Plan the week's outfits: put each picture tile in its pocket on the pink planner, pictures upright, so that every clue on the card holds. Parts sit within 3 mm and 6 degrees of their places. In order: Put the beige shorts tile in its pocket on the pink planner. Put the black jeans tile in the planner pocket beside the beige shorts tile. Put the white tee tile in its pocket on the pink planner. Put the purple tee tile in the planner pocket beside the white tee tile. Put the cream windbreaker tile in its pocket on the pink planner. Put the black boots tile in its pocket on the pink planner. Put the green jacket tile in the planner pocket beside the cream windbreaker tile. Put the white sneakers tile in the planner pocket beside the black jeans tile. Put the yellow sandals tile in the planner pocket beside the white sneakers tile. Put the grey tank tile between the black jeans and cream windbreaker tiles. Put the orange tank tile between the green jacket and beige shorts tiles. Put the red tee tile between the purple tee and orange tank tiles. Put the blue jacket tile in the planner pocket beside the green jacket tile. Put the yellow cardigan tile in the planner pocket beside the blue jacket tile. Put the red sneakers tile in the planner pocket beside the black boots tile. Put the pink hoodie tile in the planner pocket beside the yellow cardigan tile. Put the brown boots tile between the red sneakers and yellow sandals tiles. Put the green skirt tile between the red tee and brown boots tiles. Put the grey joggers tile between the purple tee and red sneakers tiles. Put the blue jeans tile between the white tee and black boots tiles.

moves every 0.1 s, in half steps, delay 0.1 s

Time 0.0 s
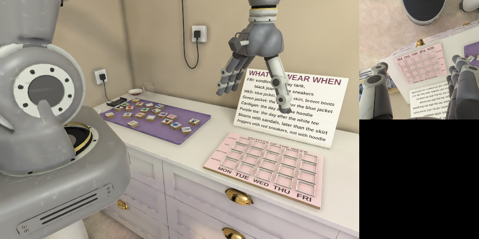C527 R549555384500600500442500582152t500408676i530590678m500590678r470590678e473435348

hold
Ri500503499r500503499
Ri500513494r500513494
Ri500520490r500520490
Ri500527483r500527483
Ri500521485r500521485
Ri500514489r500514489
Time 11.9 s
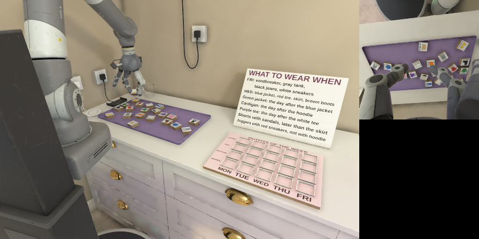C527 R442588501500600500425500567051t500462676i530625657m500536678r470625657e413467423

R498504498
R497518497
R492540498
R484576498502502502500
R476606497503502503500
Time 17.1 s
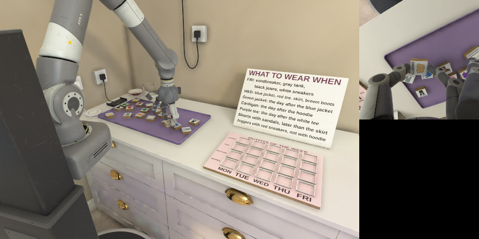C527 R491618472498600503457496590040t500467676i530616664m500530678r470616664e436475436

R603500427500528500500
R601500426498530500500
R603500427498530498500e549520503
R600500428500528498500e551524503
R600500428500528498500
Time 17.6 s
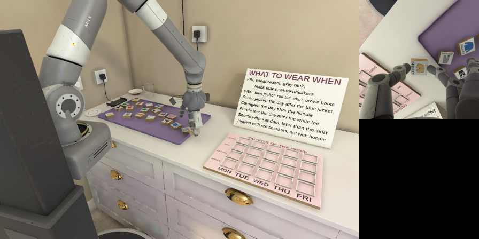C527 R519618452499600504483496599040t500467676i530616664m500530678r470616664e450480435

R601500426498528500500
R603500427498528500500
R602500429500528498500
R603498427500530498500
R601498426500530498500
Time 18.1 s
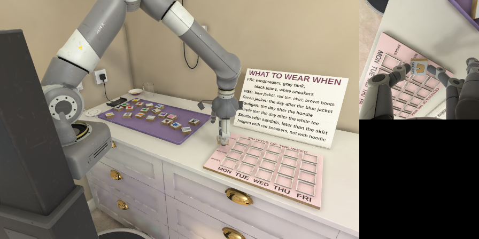C527 R547618432500600503511497599040t500467676i530616664m500530678r470616664e468490432

R601500426500528498500e565550484
R601502426500528498500e568556480
R600504428500528498500e570560473
R600506428500528498500e569566466
R598510430500528498500
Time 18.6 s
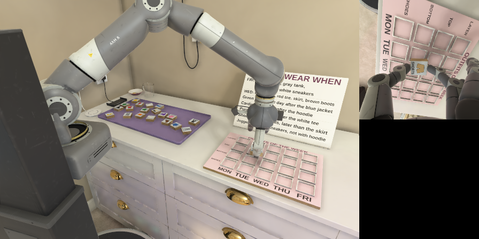C527 R578619410500600503540497591040t500467676i530616664m500530678r470616664e487507425

R586514437500524498500
R569516450500520498500
R549514466501514496500
R529510482501508496500
R514506493
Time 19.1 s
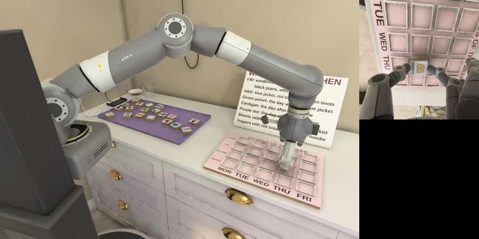C527 R592623400501600503553497585040t500467676i530616664m500530678r470616664e499522415

R504502499
hold
hold
hold
R500506500498500500500
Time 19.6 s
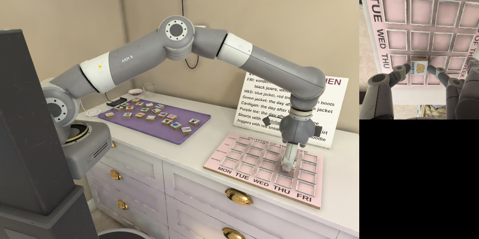C527 R593623399502600503553496585040t500467676i530616664m500530678r470616664e499522415

R500514502
R500516502
R500516502
R500512500
R500508500
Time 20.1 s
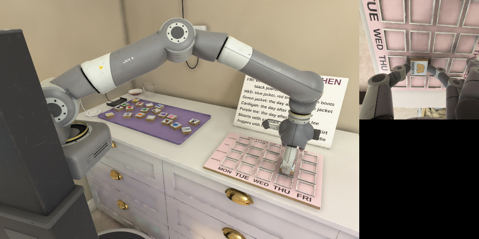C527 R593627400502600503553497585040t500467676i530616664m500530678r470616664e500524416

R500504500
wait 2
R500502500t500501500m500498500
Rt500500501m500499500
Rt500498500m500501500
R500498500t500497500m500503500
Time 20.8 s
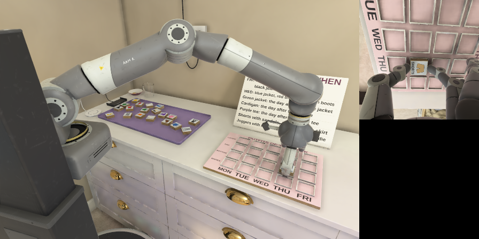C527 R593628400502600502553497585042t500466676i530616664m500531678r470616664e500524416

R498492500t500496500m500504500
R498486500t500497500i500502499m500504500r500502499
R494478507i500505496r500505496
R485472519i500506495r500506495
R471472537500502502500i500506495r500506495
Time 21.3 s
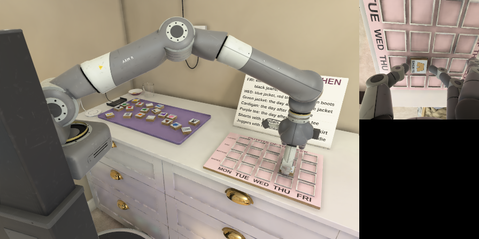C527 R592624401502600503553497585050t500462676i530619662m500535678r470619662e498521417

R460476552e468464544
R444482574502502502500e455458555
R432486591502502502500i500501499r500501499
R427490596501504504500
R427494596
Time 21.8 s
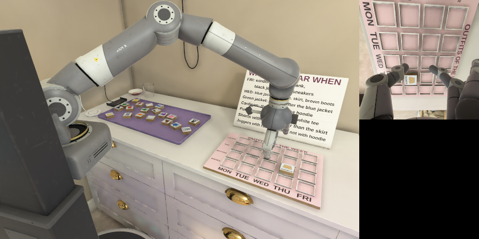C527 R575619422501600504555496583050t500462676i530624657m500536678r470624657e486509431

R427498596501502504500
R427498596503502505500
R427500596503504505500e447478545
R427500596e444482547
R427500596502502502500e444484541
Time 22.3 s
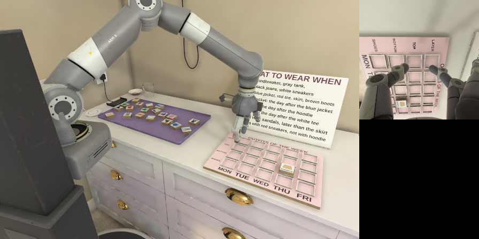C527 R555619449498600506558496582050t500462676i530625657m500536678r470625657e470501444

R428500594501502504500e447486535
R428498594501502504500e449488534
R427500596501502504500e447490533
R427502596503502503500e450494532
R428504594503504503500
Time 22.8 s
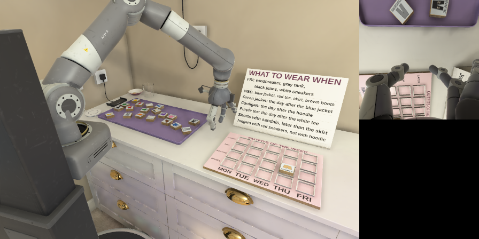C527 R537619473496600507559497580050t500462676i530625657m500536678r470625657e455498454

R430508593
R433512589502502502500
R442516575502502502500
R457516556
R474514535502500502500
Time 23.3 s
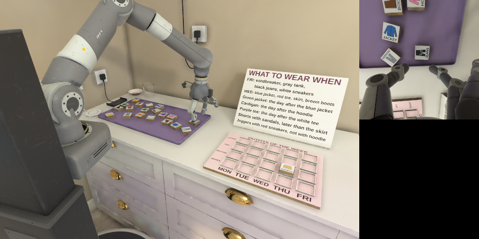C527 R518622497495600508562497579050t500462676i530625657m500536678r470625657e445499461

R485510519
R494506507
R498502502502500500500
R500500500
hold
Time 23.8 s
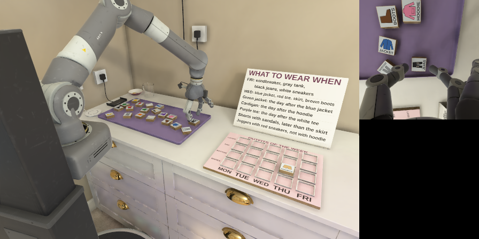C527 R516624500494599509562497579050t500462676i530625657m500536678r470625657e445500462

hold
hold
R500510500
R502522500
R502528500
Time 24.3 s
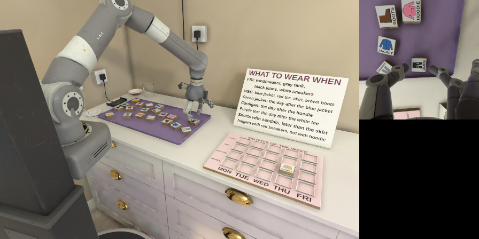C527 R516627500494599509562497579050t500462676i530625657m500536678r470625657e445501462

R502524498
R500518498e498512510
R500510500e496510507
Re500504502
R500502498
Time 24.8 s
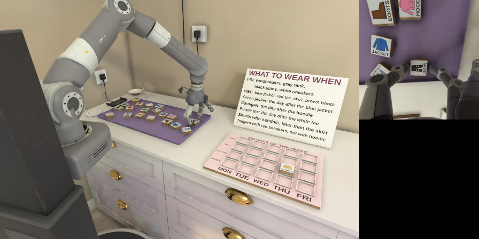C527 R516630500494599509562497579050t500462676i530625657m500536678r470625657e446504464

hold
hold
Rt500505500m500495500
Rt500506500m500494500
Rt500506500m500494500
Rt500506500m500494500
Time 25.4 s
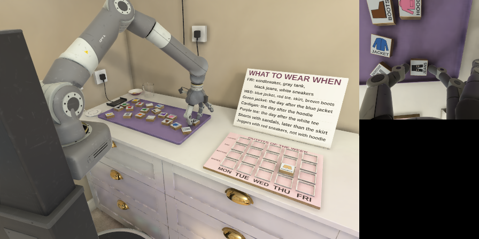C527 R516630500494599509562497579042t500466676i530625657m500532678r470625657e446504464

Rt500502499i500499501m500497499r500499501
Rt500502499i500496504m500496499r500496504
R500498500i500494505r500494505
R500490500
R500482500
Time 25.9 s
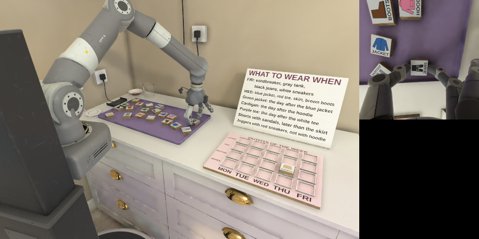C527 R516630500494599509562497579041t500467676i530620661m500531679r470620661e446504464

R506472493500506500500i500497502r500497502
R516466483500516500500
R531466464500528500500
R543472446500542500500
R559478427500558500500
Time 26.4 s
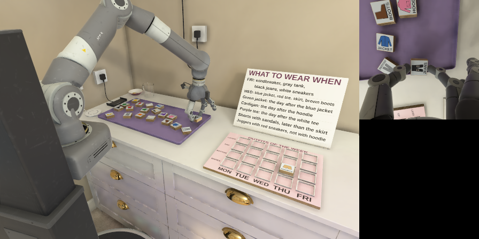C527 R523621492496599510577496564041t500467676i530616664m500531679r470616664e446500460

R571482411500570500500
R576488406500574500500e527512498
R577492405500574500500e530520503
R576498406500574500500
R577500405498574500500
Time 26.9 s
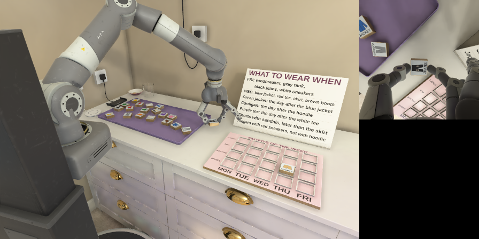C527 R543618467503599511600497499041t500467676i530616664m500531679r470616664e454503459

R577500405498576500500
R576498406500576498500
R576500406500574498500
R576500406500574498500e555554492
R576500406500574500500
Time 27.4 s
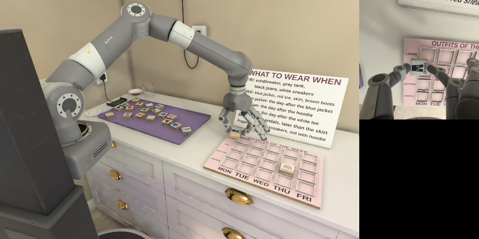C527 R565618441509599506574497433041t500467676i530616664m500531679r470616664e468515457

R578500407500574500500
R578500407498574498500
R576500406498574498500
R576502406498576498500
R579504405500576498500
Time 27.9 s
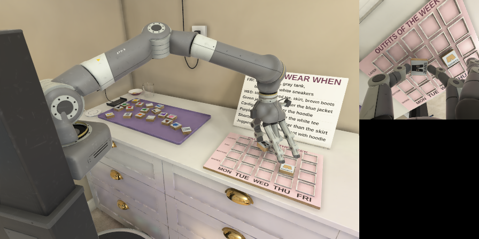C527 R586619415510599497510496401041t500467676i530616664m500531679r470616664e487532447

R576508410500572498500
R573512414501568496500
R561514430501558496500
R547516445500544498500
R530512466500526498500
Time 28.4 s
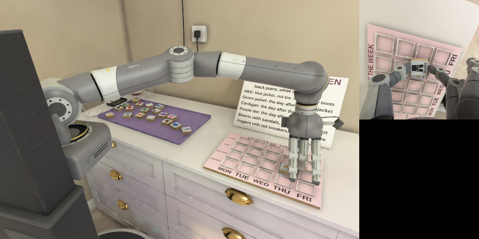C527 R603622395507599492456496410041t500467676i530616664m500531679r470616664e504547422

R517508481501514496500
hold
R502500500
hold
hold
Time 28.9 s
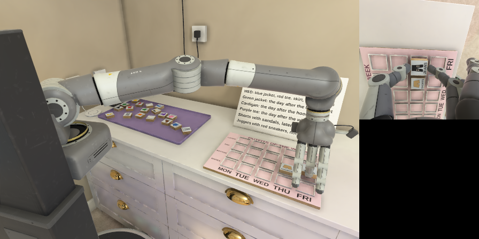C527 R606623391507599492447497415041t500467676i530616664m500531679r470616664e505549419

R500506502498500500500
R500514502498502502500
R500516502
R500514500
R498512500
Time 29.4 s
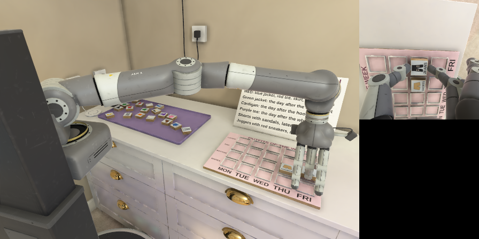C527 R606627391506599491446496416041t500467676i530616664m500531679r470616664e505551418

R500510500
hold
R500502500
hold
hold
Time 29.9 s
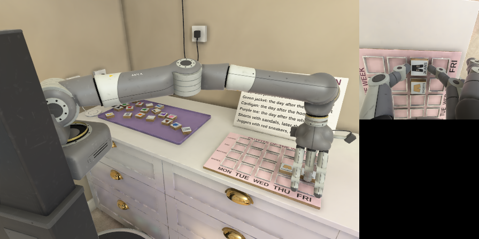C527 R606628391506599491446496416041t500467676i530616664m500531679r470616664e506552418

R498502500t500501500m500498500
Rt500499500m500499500
Rt500498500m500502500
R500498500t500497500m500503500
R500494500t500496500m500504500
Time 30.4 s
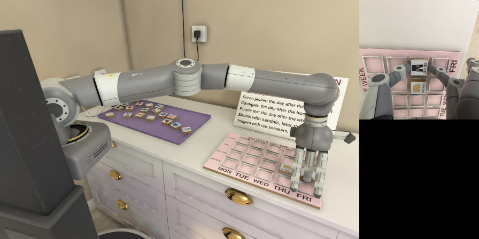C527 R606628391506599491446496416044t500465676i530616664m500533679r470616664e505552419

R498486500t500495500m500504500e502500502
R492478506500498502500t500497500i500504497r500504497
R483472519i500506495r500506495
R469470536500496500500i500507495m500500499r500507495
R451476555500492500500i500505496r500505496
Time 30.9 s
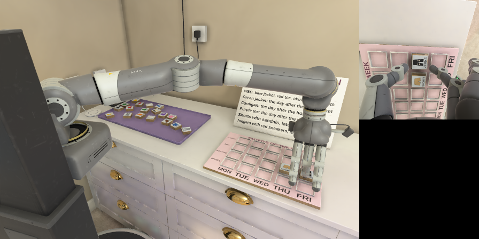C527 R602622395506599491448496415051t500461676i530622659m500536679r470622659e502547426

R432480575500488502500
R419484588500488502500i500501499e430468611
R413488593500488502500
R413494595499486504500
R411498595499486506500
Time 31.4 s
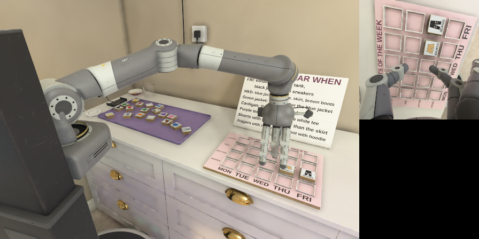C527 R581618419507599493458496409051t500461676i530624657m500536678r470624657e483538454

R411500595499486504500
R411500595501486504500e413482567
R413500593501486504500e415488559
R415500594499488504500
R413500595499486504500
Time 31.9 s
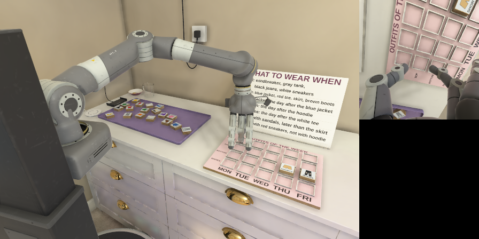C527 R557618444506600494471496405051t500461676i530625657m500536678r470624657e458532472

R413500595499486504500
R413500595501486504500
R413500595501486504500e412494527
R413500593502486502500e413498523
R413500593500488502500e414496518
